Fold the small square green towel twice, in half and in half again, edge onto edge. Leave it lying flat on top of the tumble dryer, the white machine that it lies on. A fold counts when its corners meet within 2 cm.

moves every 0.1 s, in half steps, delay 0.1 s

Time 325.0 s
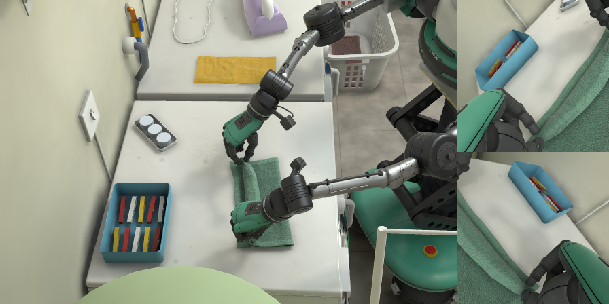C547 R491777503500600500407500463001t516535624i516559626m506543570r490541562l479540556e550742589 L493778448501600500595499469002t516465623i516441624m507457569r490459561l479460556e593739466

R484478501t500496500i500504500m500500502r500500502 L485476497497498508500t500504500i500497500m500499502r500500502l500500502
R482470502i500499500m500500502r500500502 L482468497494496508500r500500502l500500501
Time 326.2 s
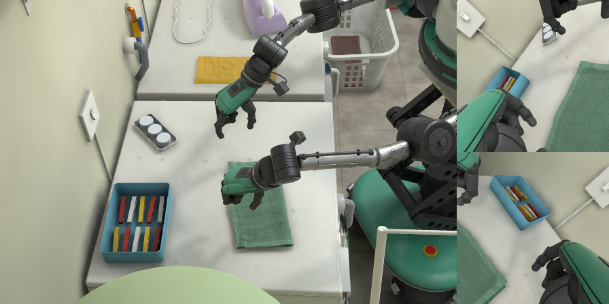C547 R488757511500600499407500464040t515508624i515584625m506543574r490540566l478539560e547735594 L490765462497600498585502447020t515477624i516429625m507456574r490460566l479461560e589733471

R523474558501504498500 L512502583502538497500
R524476559501504498500e492500556 L515508582501538498500
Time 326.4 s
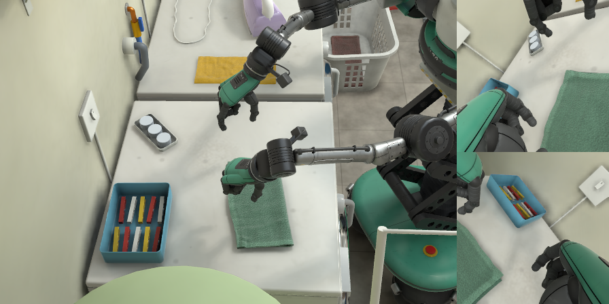C547 R491754518500600499406499465041t515508624i515585625m506543574r490540566l478539560e546736602 L492765472499600499575500434020t515477624i516429625m507456574r490460566l479461560e587733474

R525480557 L515512579501538498500
R526482560501502498500 L516514580501538498500
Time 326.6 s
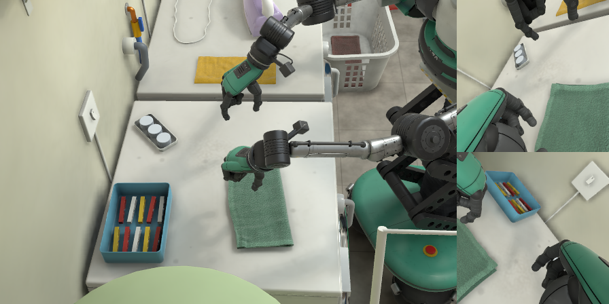C547 R493752522500600499406500467041t515508624i515585625m506543574r490540566l478539560e546736605 L493766478500600499568500427020t515477624i516429625m507456574r490460566l479461560e587734475

R525486562501502498500 L515520579501536498500e492512519
R526486560500504500500 L514522577500536500500e493512520
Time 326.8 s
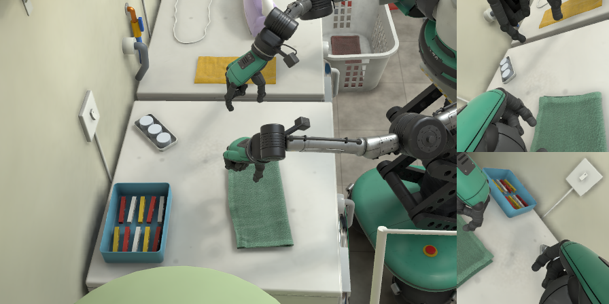C547 R495750528500600500406500467041t515508624i515585625m506543574r490540566l478539560e545736611 L495767486500600500557500418020t515477624i516429625m507456574r490460566l479461560e586736477

R523490553 L512526563500532500500
R519492543501502498500 L510526551500526500500
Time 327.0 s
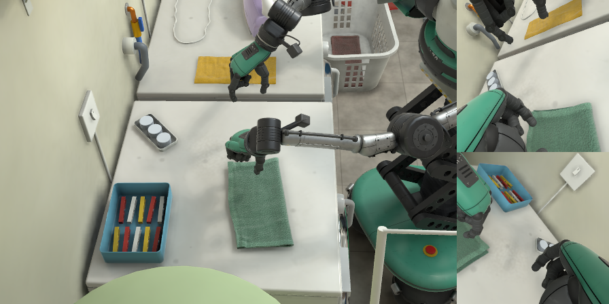C547 R498749535500600499405499468041t515508624i515585625m506543574r490540566l478539560e545737617 L496770494500600499546499411020t515477624i516429625m507456574r490460566l479461560e585737479

R513496534 L508528533501520498500
R510498524 L505524521501514498500
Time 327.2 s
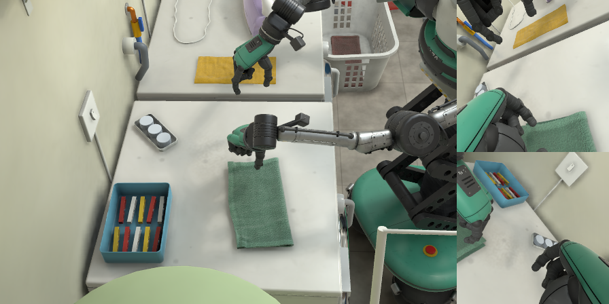C547 R500748540500600499405499469041t515508624i515585625m506543574r490540566l478539560e546738621 L497773500500600499537499407020t515477624i516429625m507456574r490460566l479461560e584738482

R506498512 L501512508500508500500
L500504503
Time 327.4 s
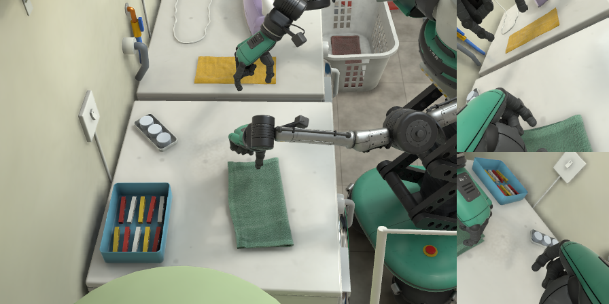C547 R501748542500600500405500469041t515508624i515585625m506543574r490540566l478539560e546738624 L498775502500600500532500405020t515477624i516429625m507456574r490460566l479461560e584738484

hold
hold
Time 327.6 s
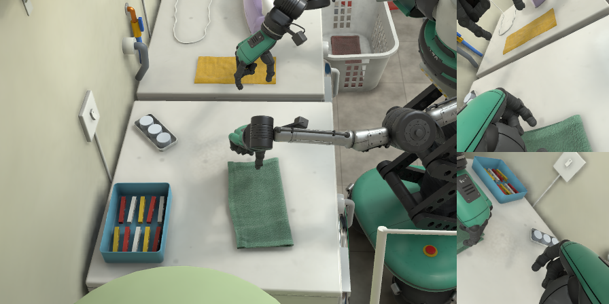C547 R501748543500600500405500469041t515508624i515585625m506543574r490540566l478539560e546738624 L498776503500600500530500405020t515477624i516429625m507456574r490460566l479461560e584738484

L500500500
L498508499
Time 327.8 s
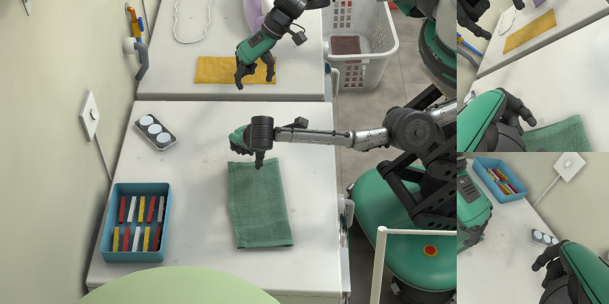C547 R501748543500600500405500469041t515508624i515585625m506543574r490540566l478539560e546738624 L498776503500600500530500405020t515477624i516429625m507456574r490460566l479461560e584738484

L497518500
L497524500
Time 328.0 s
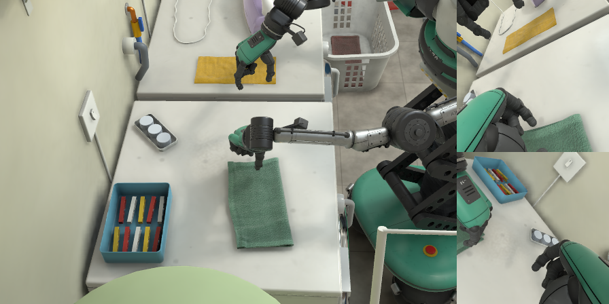C547 R501748543500600500405500469041t515508624i515585625m506543574r490540566l478539560e546738624 L498777503500600500530500405020t515477624i516429625m507456574r490460566l479461560e583738484

L498524499502498501500
L501520498
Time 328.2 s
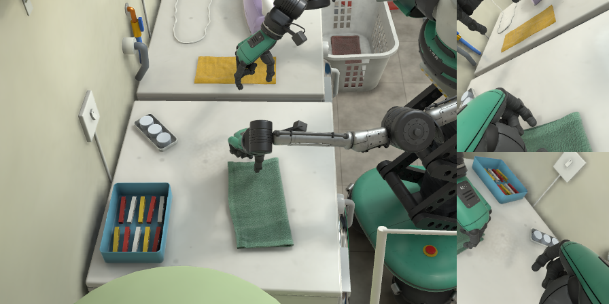C547 R501748543500600500405500469041t515508624i515585625m506543574r490540566l478539560e546738624 L497780503500600500531500405020t515477624i516429625m507456574r490460566l479461560e583739485

L501516498
L500510500
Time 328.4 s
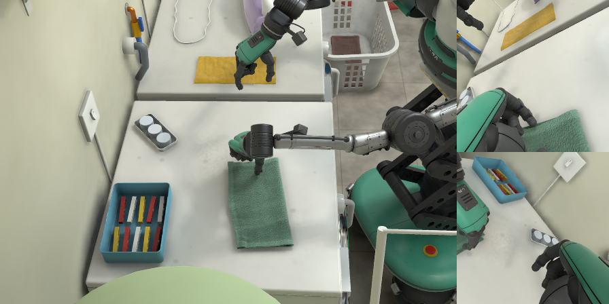C547 R501748543500600500405500469041t515508624i515585625m506543574r490540566l478539560e546738624 L497782503500600500531500405020t515477624i516429625m507456574r490460566l479461560e584740485

L500506500
L500504500
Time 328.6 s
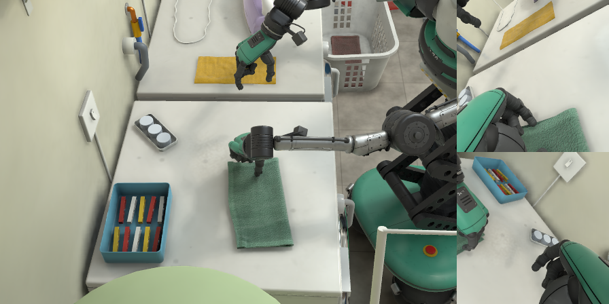C547 R501748543500600500405500469041t515508624i515585625m506543574r490540566l478539560e546738624 L497783503500600500531501405020t515477624i516429625m507456574r490460566l479461560e584741485

L500504500
L500504500
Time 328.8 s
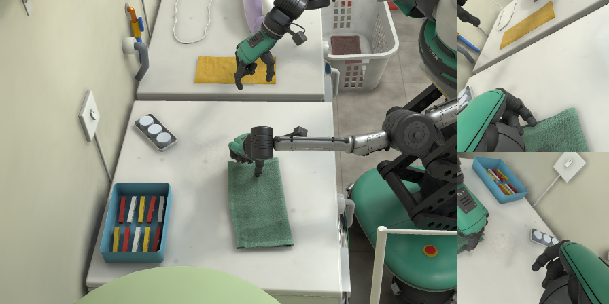C547 R501748543500600500405500469041t515508624i515585625m506543574r490540566l478539560e546738624 L497783503500600500531500405020t515477624i516429625m507456574r490460566l479461560e584741485

hold
Lt500501501
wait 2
Li499499500
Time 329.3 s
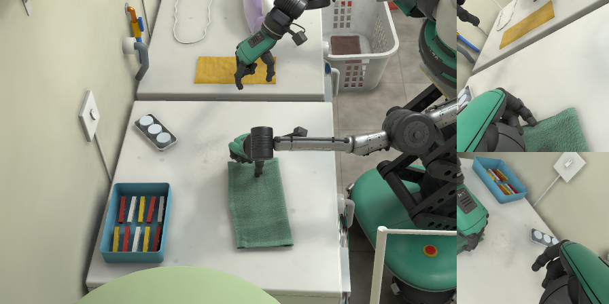C547 R501748543500600500405500469041t515508624i515585625m506543574r490540566l478539560e546738624 L497783503500600500531500405020t515477625i516429625m507456574r490460566l479461560e584741485

Lt500497500i500501500
L501504498t500494500i500504500
L502506497
L503504495500502497500t500494499i500504500
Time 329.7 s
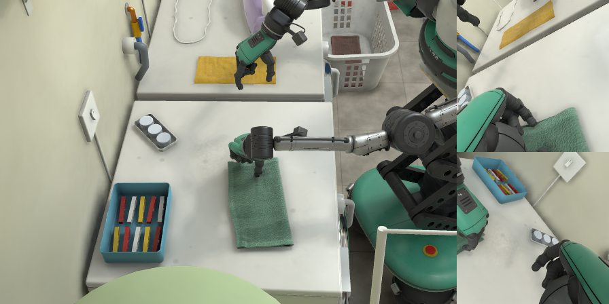C547 R501748543500600500405500469041t515508624i515585625m506543574r490540566l478539560e546738624 L497783503499600500531500405018t515476625i515430625m507456574r490460566l479461560e584741485

L502504494t500494499i500504500
L501504496t500495500
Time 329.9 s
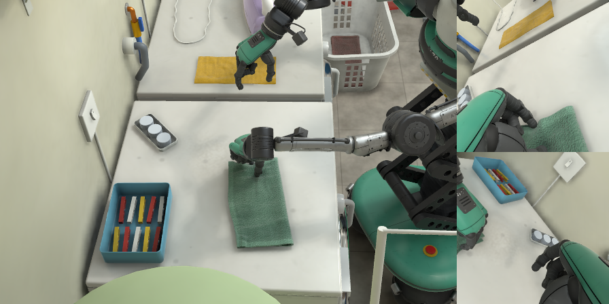C547 R501748543500600500405500469041t515508624i515585625m506543574r490540566l478539560e546738624 L498783502500600500531500405014t515473625i515432625m507456574r490460566l479461560e584740485

L502502494i500504500
L502504494t500497500i500504500
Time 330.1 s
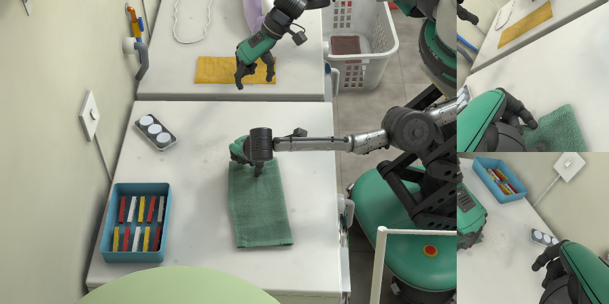C547 R501748543500600500405500469041t515508624i515585625m506543574r490540566l478539560e546738624 L498783502501600500530500405010t515470624i515435625m507456574r490460566l479461560e583740485

L503504492t500495500i500504500
L503504492t500496500i500505500
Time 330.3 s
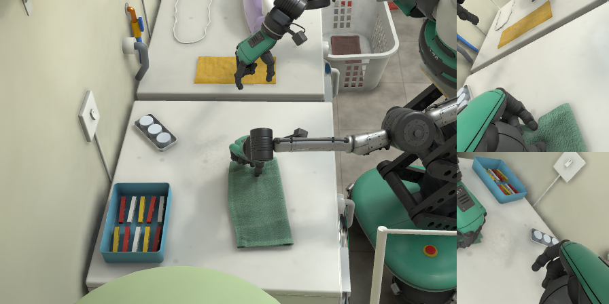C547 R501748543500600500405500469041t515508624i515585625m506543574r490540566l478539560e546738624 L498783501501600500530500405007t515468624i515437625m507456574r490460566l479461560e583740485

L503504492t500496500i500505500
Lt500496500i501505500
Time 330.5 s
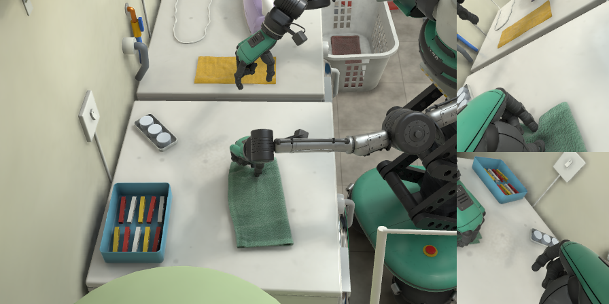C547 R501748543500600500405500469041t515508624i515585625m506543574r490540566l478539560e546738624 L498783500501600500530500405003t515465624i515438626m507456574r490460566l479461560e584740484

Lt500496500i501506500
Lt500496500i501507500
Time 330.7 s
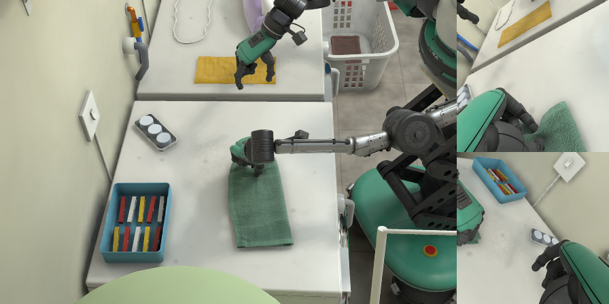C547 R501748543500600500405500469041t515508624i515585625m506543574r490540566l478539560e546738624 L498783500501600500530500405000t515463624i515440626m507456574r490460566l479461560e584740484

Lt500494500i501508499
Li500504499
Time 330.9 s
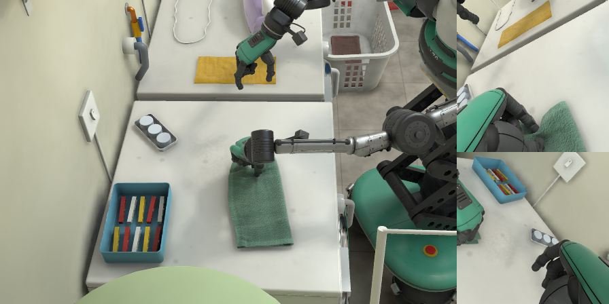C547 R501748543500600500405500469041t515508624i515585625m506543574r490540566l478539560e546738624 L498783500500600500530500405000t515463625i516441627m507456574r490460566l479461560e584740484

Li501508498
L498498499t502481493i504522492m500500498r500500498l500500498
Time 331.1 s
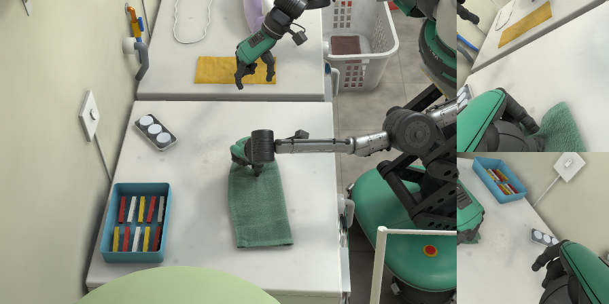C547 R501748543500600500405500469041t515508624i515585625m506543574r490540566l478539560e546738624 L498783500500600500530500405000t515463626i516442627m507456574r490460566l479461560e584740484

L499488494t504469485i507535484m500500497r500500497
L502474487500498503500t505462478i507542476m500500497l501500497
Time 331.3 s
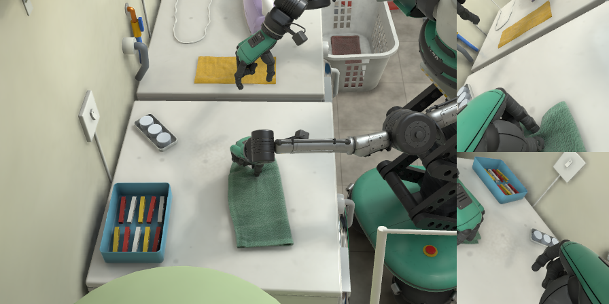C547 R501748543500600500405500469041t515508624i515585625m506543574r490540566l478539560e546738624 L498783500501600500531500405000t515462626i517442627m507456574r490460566l479461559e584740484

L505454476499498504500t503462479m500500497r500500497
L506438465498498506500m500500497r500500497l501499498
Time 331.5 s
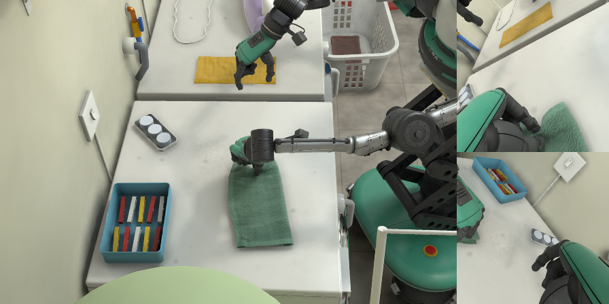C547 R501748543500600500405500469041t515508624i515585625m506543574r490540566l478539560e546738624 L498781499500600500531500405000t515461625i517444627m507456572r490460564l479461558e584740483

L505434452497496508500i508540477m500500497l500500498
L505442445497494508500m500500497r500500497l500500498
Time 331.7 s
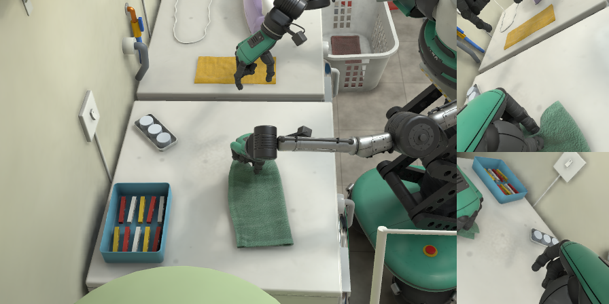C547 R501748543500600500405500469041t515508624i515585625m506543574r490540566l478539560e546738624 L499775495498600499532500405000t514461625i516444627m507456570r490460562l479460556e585738481

L506460450497496505500m500500497l500500498
L504476461497498505500m500500497r500499497l500499498
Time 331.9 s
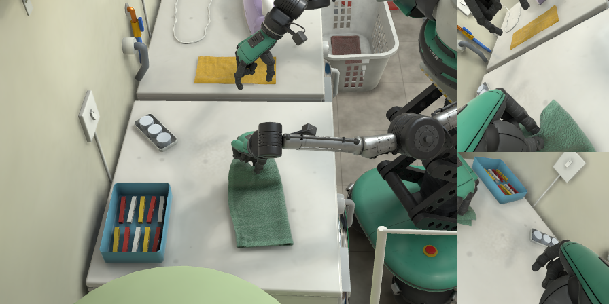C547 R501748543500600500405500469041t515508624i515585625m506543574r490540566l478539560e546738624 L499768488495600498534500406000t514461625i516444627m507456567r490460560l479460555e586736476

L502488480m500500497r500499497l500499498
L500496493m500500497l500499498
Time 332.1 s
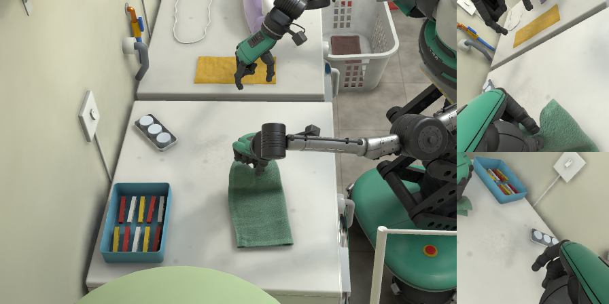C547 R501748543500600500405500469041t515508624i515585625m506543574r490540566l478539560e546738624 L499766485493600497534499406000t514461625i516444627m507456566r490460559l479460554e587735476

Lm500499498r500499498l500499498
hold
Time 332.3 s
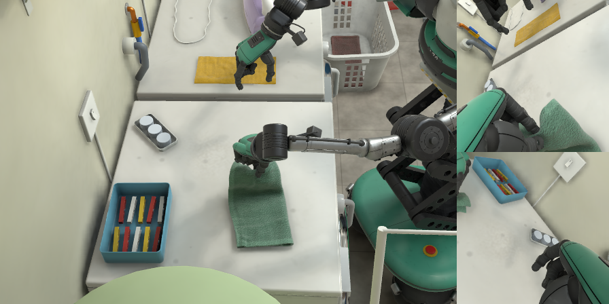C547 R501748543500600500405500469041t515508624i515585625m506543574r490540566l478539560e546738624 L499765484493600497534499406000t514461625i516444627m507456564r490459557l479459552e587735475

Lr499499499
Lr499498499
hold
L502498494
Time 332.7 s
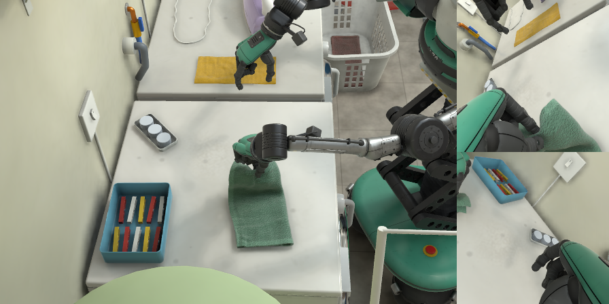C547 R501748543500600500405500469041t515508624i515585625m506543574r490540566l478539560e546738624 L499765484493600497534499406000t514461625i516444627m507455563r490457556l478458551e587735475

L504492481499498502500
L505490462497496505500
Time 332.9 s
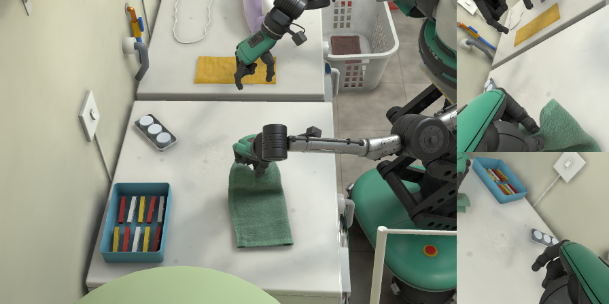C547 R501748543500600500405500469041t515508624i515585625m506543574r490540566l478539560e546738624 L499765483493600496535499406000t514461625i516444627m507455563r490457556l478458551e587735475

L506496440494494508500
L508512424494494508500
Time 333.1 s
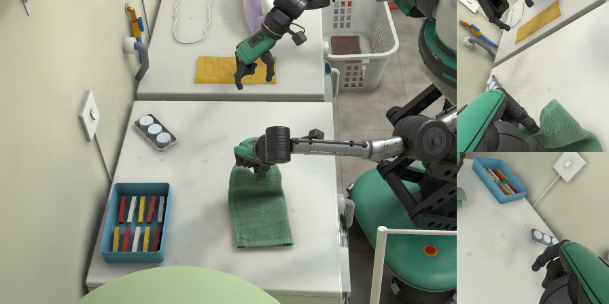C547 R501748543500600500405500469041t515508624i515585625m506543574r490540566l478539560e546738624 L500764479491599495536498407000t514461625i516444627m507455563r490457556l478458551e588735474

L508528424496496509500
L506540433497496508500
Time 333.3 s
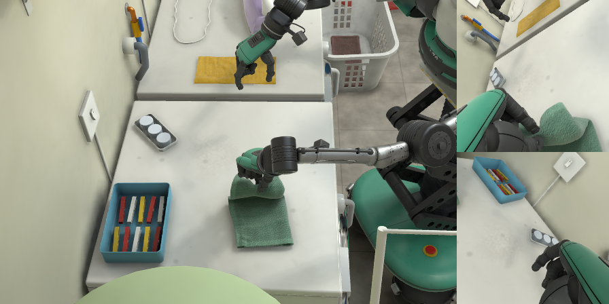C547 R501748543500600500405500469041t515508624i515585625m506543574r490540566l478539560e546738624 L500766470488599493538498408000t514461625i516444627m507455563r490457556l478458551e589735471

L504544446497498505500
L504540464498498503500
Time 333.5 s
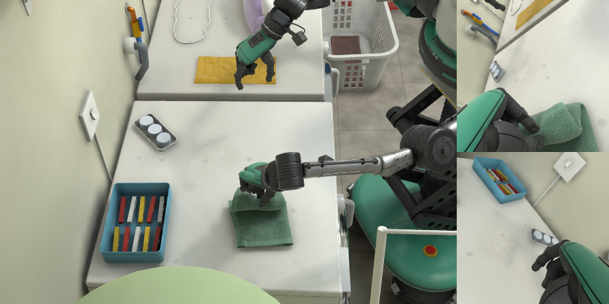C547 R501748543500600500405500469041t515508624i515585625m506543574r490540566l478539560e546738624 L501770464486599492539498408000t514461625i516444627m507455563r490457556l478458551e591737468

L503532475
L502522484
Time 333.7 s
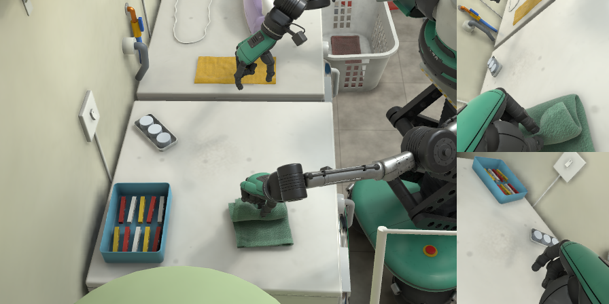C547 R501748543500600500405500469041t515508624i515585625m506543574r490540566l478539560e546738624 L501775460485598491540498408000t514461625i516444627m507455563r490457556l478458551e591737468

L500508493497500500500
hold
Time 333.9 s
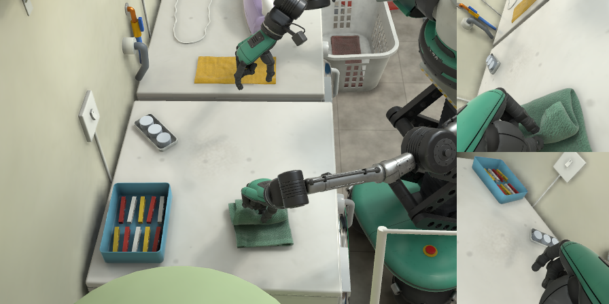C547 R501748543500600500405500469041t515508624i515585625m506543574r490540566l478539560e546738624 L501777459484598491540498408000t514461625i516444627m507455563r490457556l478458551e592737468

hold
hold
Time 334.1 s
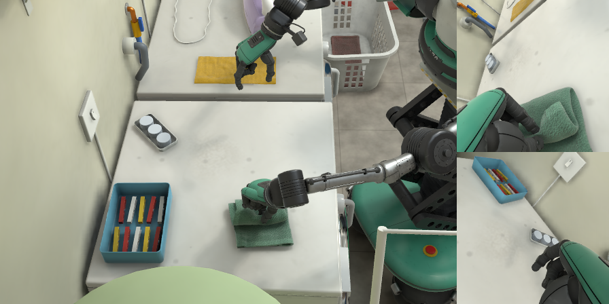C547 R501748543500600500405500469041t515508624i515585625m506543574r490540566l478539560e546738624 L501777459484598490540497408000t514461625i516444627m507455563r490457556l478458551e592738468

hold
L500500500502500501500
Lt505470485i506532484m500500501r500501502l500500501
L500498497t503492495i502509495m500501505r501503503l500500503
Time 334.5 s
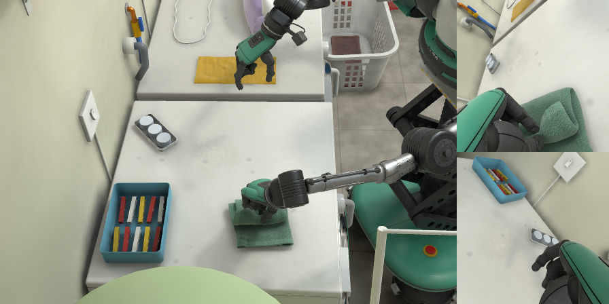C547 R501748543500600500405500469041t515508624i515585625m506543574r490540566l478539560e546738624 L501777459484598491540498408000t514461625i516444627m507455563r490457556l478458551e592738468

L500496493t501496498i500504498m499502510r500502508l500501505
L500492490t501504500i499495499m499501509r500501505l501502507
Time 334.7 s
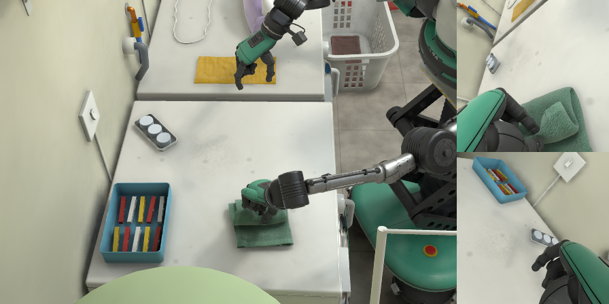C547 R501748543500600500405500469041t515508624i515585625m506543574r490540566l478539560e546738624 L501776459484598491540498408000t514463624i517444626m507456566r490459558l478458553e592738468

L502488487499498502500t501510500i498489499m500501504r500500503l501502505
L502478484498498503500t502518499i499483498m500500502r500500502
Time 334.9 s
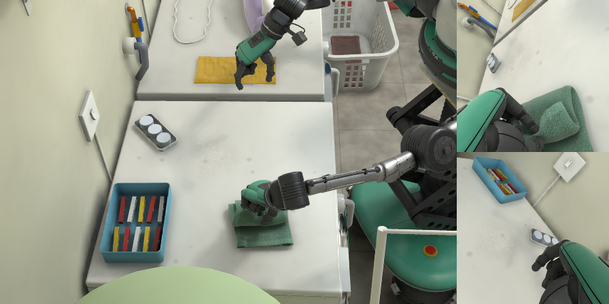C547 R501748543500600500405500469041t515508624i515585625m506543574r490540566l478539560e546738624 L501776457484598491540498408001t514465625i516442626m506457573r490459562l478460557e591736468

L504468481498498503500t501521499i499479498r500500502l500500501
L502456480499498504500t500518500i500482500r500500502l500500501
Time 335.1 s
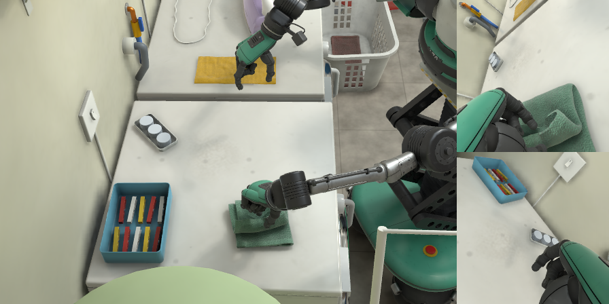C547 R501748543500600500405500469041t515508624i515585625m506543574r490540566l478539560e546738624 L501773455483598490541498409017t515475624i515431625m506457573r490459563l479461559e592736467

L503452482499498504500r500500502
L503452490498498503500i500496501
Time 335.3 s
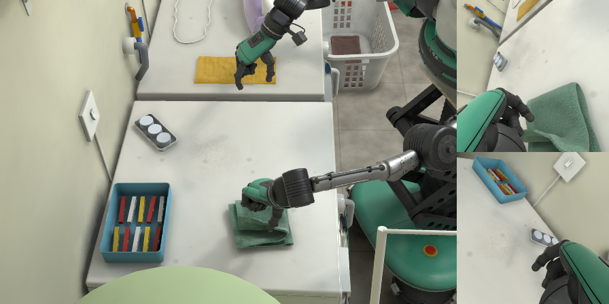C547 R501748543500600500405500469041t515508624i515585625m506543574r490540566l478539560e546738624 L501769453481598490542498409034t515487624i515419624m506457574r490459564l478461559e592734466

L502460497
L500476500
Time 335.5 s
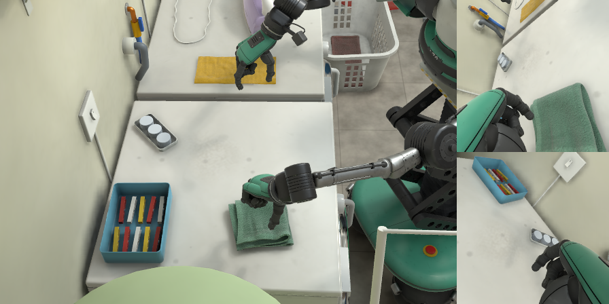C547 R501748543500600500405500469041t515508624i515585625m506543574r490540566l478539560e546738624 L501764452480597488542498409038t515490624i515416625m506457574r490459565l478461559e592732466

hold
hold
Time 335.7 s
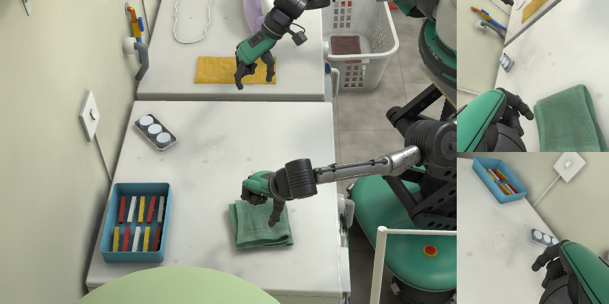C547 R501748543500600500405500469041t515508624i515585625m506543574r490540566l478539560e546738624 L501762452480597488542498409038t515490624i515417625m506457574r490459566l478461560e592730466

hold
L513500509502506497500
